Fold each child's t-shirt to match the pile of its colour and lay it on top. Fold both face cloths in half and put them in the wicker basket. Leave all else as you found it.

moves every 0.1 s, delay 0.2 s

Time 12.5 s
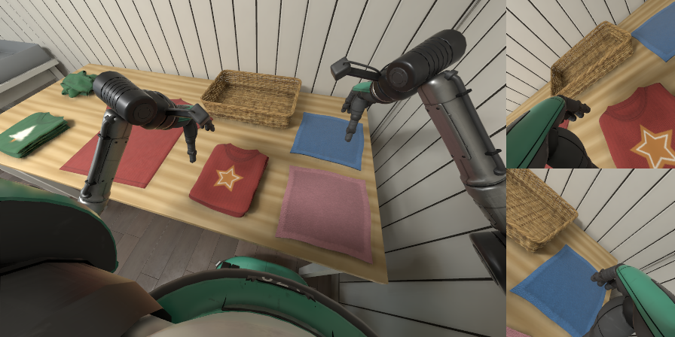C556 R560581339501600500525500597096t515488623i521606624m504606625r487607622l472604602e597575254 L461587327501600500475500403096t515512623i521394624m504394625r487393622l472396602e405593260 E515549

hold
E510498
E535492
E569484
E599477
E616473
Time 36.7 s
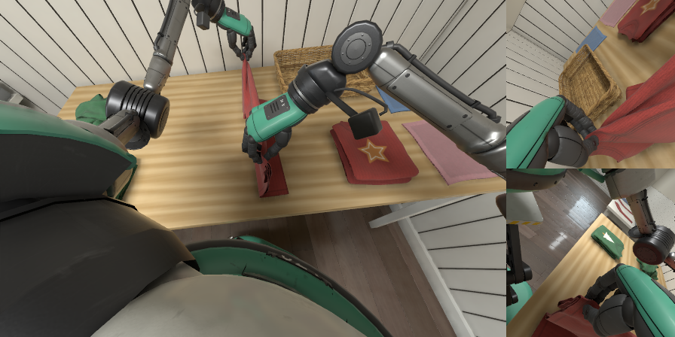C560 R502579298499600500401499486000t515544621i519560625m504558625r487554622l472555609e591556259 L486579400500598521401503486000t516455621i518439626m504442625r488446622l472444609e436562317 E526554

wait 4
R497503499 L497503499
R494506499 L494507499
R492509498 L491509499
R490510498 L490510498
R489511498 L490511498
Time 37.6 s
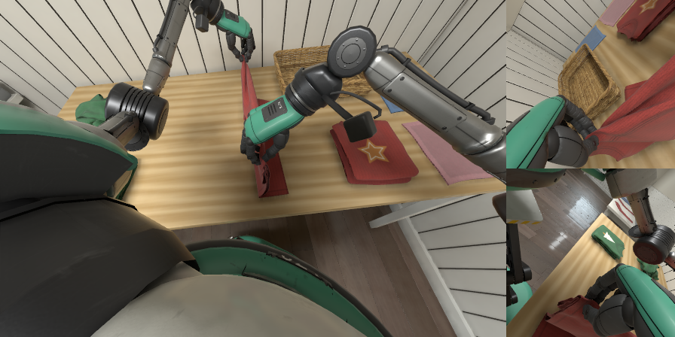C560 R500581298499600500401499486000t515544621i519560625m504558625r487554622l472555609e589558259 L484581400500598521401503486000t516455621i518439626m504442625r488446622l472444609e434564316 E526554

R488512498 L489513498
R488513498 L487513498
R487513498 L487513498
R486513497 L487513498
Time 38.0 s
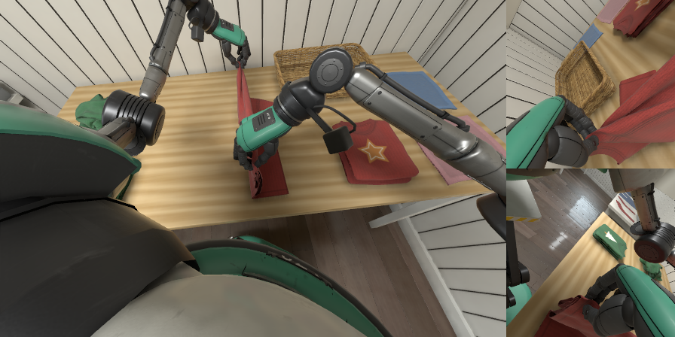C560 R495586297499600500401499485000t515544621i519560625m504558625r487554622l472555609e587560260 L479587399500598521401503486000t516455621i518439626m504442625r488446622l472444609e430567314 E526554

R486513497e493503503 L486514498
R487514498 L486514498
R487514498 L487513498
R488514497 L488514498
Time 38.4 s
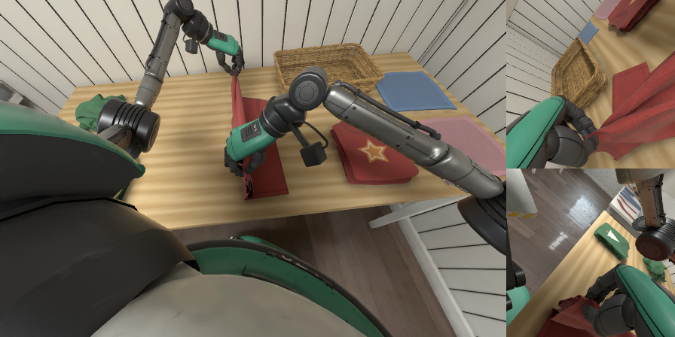C560 R490592296499600500401499486000t515544621i519560625m504558625r487554622l472555609e583562261 L473593398500598521401503486000t516455621i518439626m504442625r488446622l472444609e427569311 E526554

R489513498 L489514498
R489513498 L489513498
R489513498 L489514498
R489514498 L489514499
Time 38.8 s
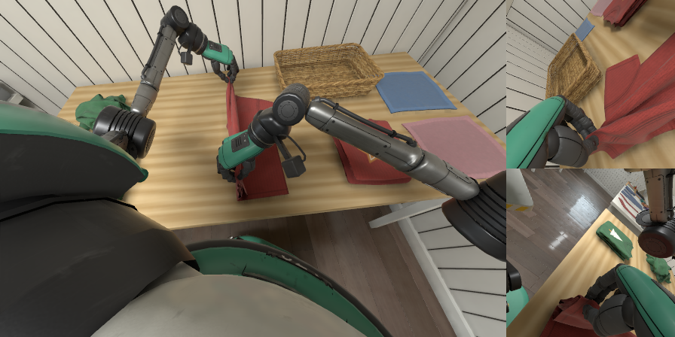C560 R484599295499600500401499486000t515544621i519560625m504558625r487554622l472555609e580565262 L468599397501598521401503486000t516455621i518439626m504442625r488446622l472444609e424571309 E526554

R489513498 L489514498
R488512498 L489512498
R487513497 L488512498
R487513497 L486512498
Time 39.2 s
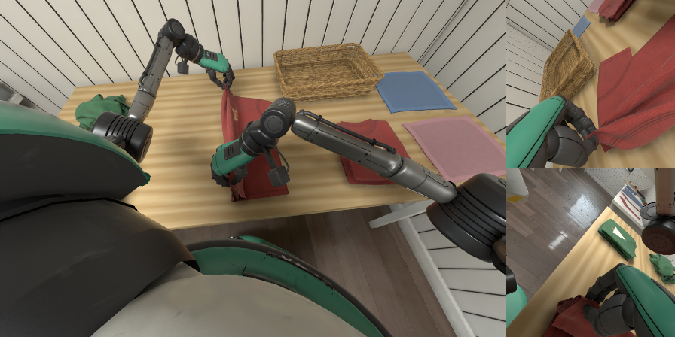C560 R480605295499600500401499485000t515544621i519560625m504558625r487554622l472555609e576567262 L464605397501598521401504486000t516455621i518439626m504442625r488446622l472444609e422573307 E526554

R486512497 L485513498
R485511498 L485512498
R484511497 L485511498
R485511497 L485511498
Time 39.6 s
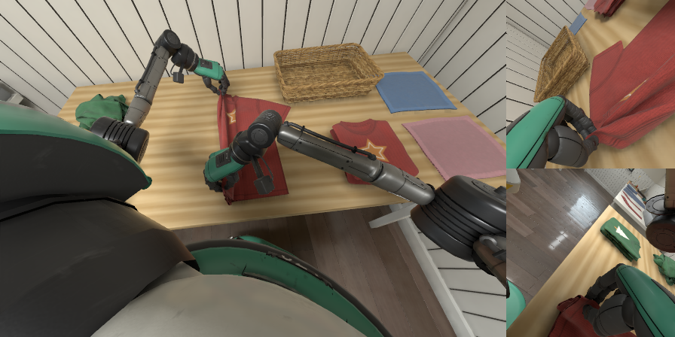C560 R474610294499600500401499485000t515544621i519560625m504558625r487554622l472555609e571570263 L458611396501598521401504486000t516455621i518439626m504442625r488446622l472444609e420574305 E526554

R485509497 L485510498
R486508498 L486508498
R486507497 L486507498
R487507497 L486507497
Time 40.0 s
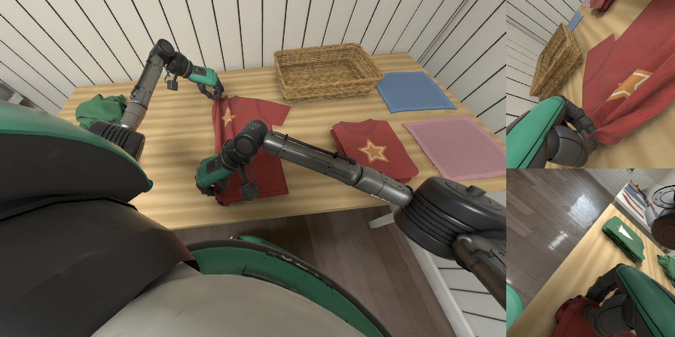C560 R467615293499600500401499485000t515544621i519560625m504558625r487554622l472555609e565572264 L451615395501598521401504486000t516455621i518439626m504442625r488446622l472444609e417575303 E526554

R486506497 L487507498
R487506498 L488506498
R489505498 L489505498
R491504499 L490504498
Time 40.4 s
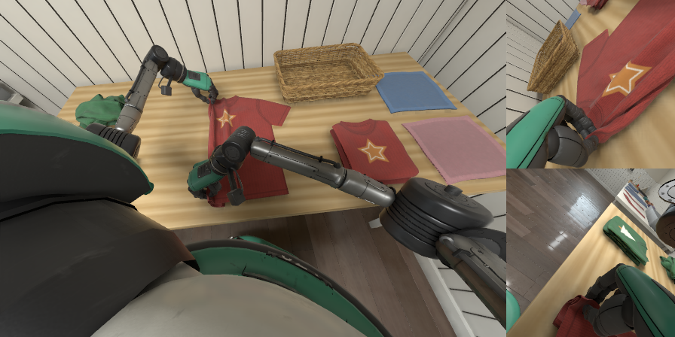C560 R461618292499600500401499485000t515544621i519560625m504558625r487554622l472555609e560573264 L445618394501598521401504486000t516455621i518439626m504442625r488446622l472444609e416575302 E526554

R493503499 L492503499
R496502499 L496502500
hold
hold
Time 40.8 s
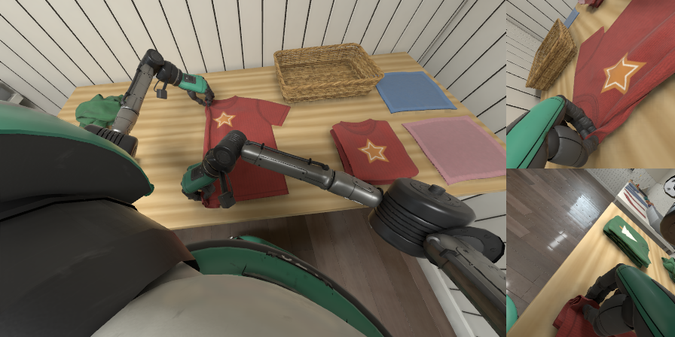C560 R458620291499600500401499485000t515544621i519560625m504558625r487554622l472555609e558573264 L441620394500598521401503486000t516455621i518439626m504442625r488446622l472444609e415575301 E526554

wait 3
R499499499t503522489i501481493m500492497 L499499500t503478489i502519493
Rt503518492i501483494m500493497 Lt502482492i502517494m500507497
R498500499t501512495i500487496m500495498r500501500l500502500 L498500499t501489495i501513495m500505498r500498500l500499500
R498500500t499500500i498495498m500499499r500505500l500505500 L498500499t499502500i500506498m500501499r500495500l500495500
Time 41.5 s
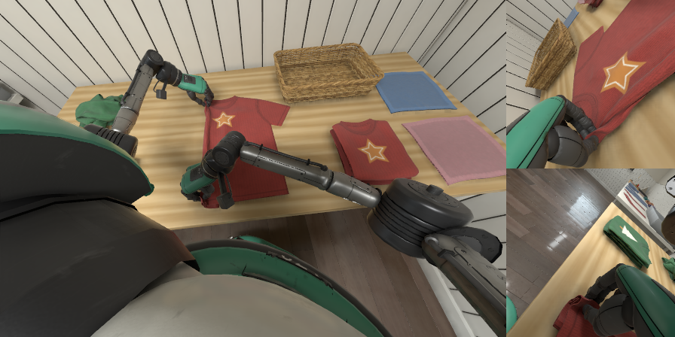C560 R457620291499600500401499485000t516544621i522560626m504558625r487554622l472555609e557573264 L441620394500598521401503486000t517455621i520439626m504442625r488446622l472444609e415575301 E526554

R498500500t499488502i499503499m500504500r500508499l500508500 L497500500t498513502i500499499m500496500r500492500l500492500
R498499499t499490502i500501499m500502500r500505500l501506500 L497499500t498512503i500500499m500498500r500494500l500494500
R497500499t499484502i500508500m500507500r500508500l500508500 L497499499t498516502i500493500m500493500r500492500l500492500
R497500499t500494501i500503500m500503500r500504500l500504500 L498500499t500507501i500497500m500497500r500496500l500497500
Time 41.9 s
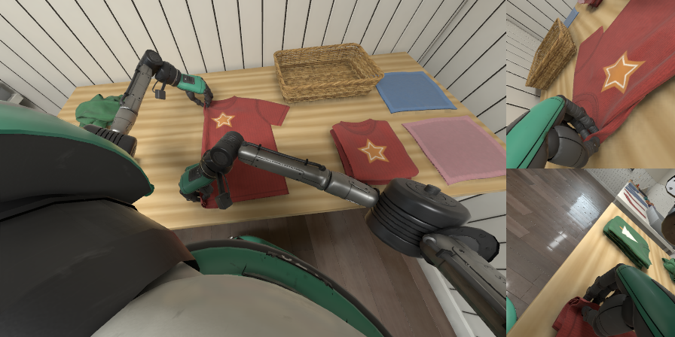C560 R456620291499600500401499485007t515538623i521560625m504560625r487559621l472561609e557573264 L440620394500598521401503486007t516462623i521440625m504440625r488440621l472438609e414575301 E526554

R497500500t500493500i500507500m500507500r500507500l500507500 L498500499t500507500i500493500m500494500r500493500l500493500
R497499500t500498500i500502500m500503500r500503500l500503500 L498500500t500501500i500498500m500498500r500497500l500497500
Rt500494500i500506500m500506500r500507500l500507500 L497500500t500505500i500494500m500494500r500494500l500493500
R498500499t500497500i500502500m500502500r500503500l500503500 Lt500502500i500498500m500497500r500498500l500498500
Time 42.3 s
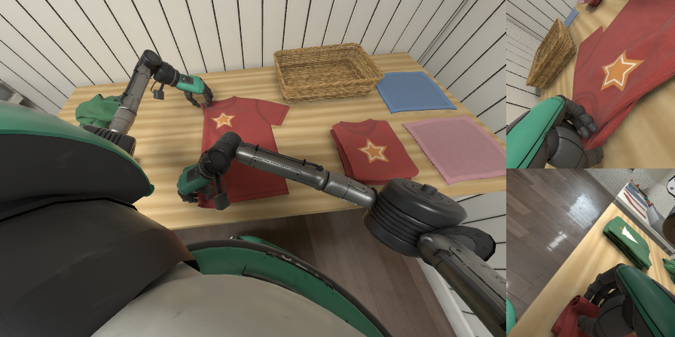C560 R455620291499600500401499485024t515527624i521566625m504566625r487566622l472569609e555573265 L439620393500598521401503486024t515473624i521434625m504434625r488433621l472431609e414575301 E526554

R498500499t500494500i500507500m500506500r500506500l500506500 L498499499t500507500i500493500m500493500r500494500l500494500
R498499500t500498500i500503500m500503500r500502500l500502500 L498499499t500503500i500498500m500498500r500498500l500498500
R499497500t500496500i500504500m500504500r500504500l500504500e500496503 L498497499t500505500i500496500m500496500r500496500l500496500
R499494500 L499494500
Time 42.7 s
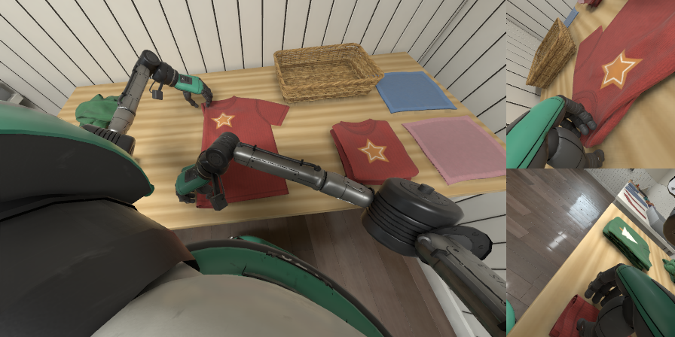C560 R454620291499600500401499485035t515522624i521572625m504572625r487572622l472574609e555573265 L438620393500598521401503486035t515478624i521428625m504428625r488428622l472426609e413574301 E526554

R499490500t500497500i500502500m500502500 L499490500i500497500r500497500l500497500
R499486500i500502500m500502500r500502500l500502500 L499486500t500502500m500498500
R499483499 L499483499
R499483499t500499500 L499483499i500499500r500499500
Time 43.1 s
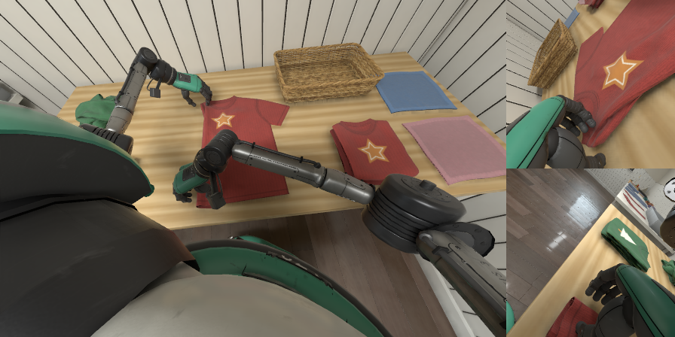C560 R454617291499600500401499486041t515519624i521575625m504574625r487575622l472577609e555571266 L437617393500598521401503486041t515481624i521425625m504425625r488425622l472423609e412574301 E526554

R500485500 L500485500
R501487500 L500487500
R503489500 L503489500
R507492501 L507491501
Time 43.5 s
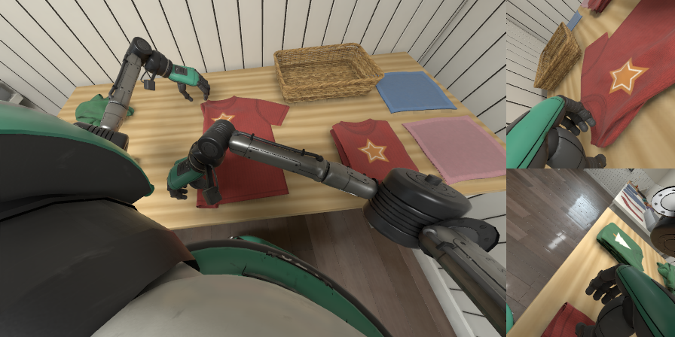C560 R453610291499600500401499486043t514518624i521576625m504576625r487576622l472578609e555569267 L437611393500598521401503486043t514482624i521424625m504424625r488424622l472422609e411572301 E526554

R514493502 L513492502
R520493503e519490502 L519493503
R525493504e525485503 L525494504
R529494505e527489499 L529494505
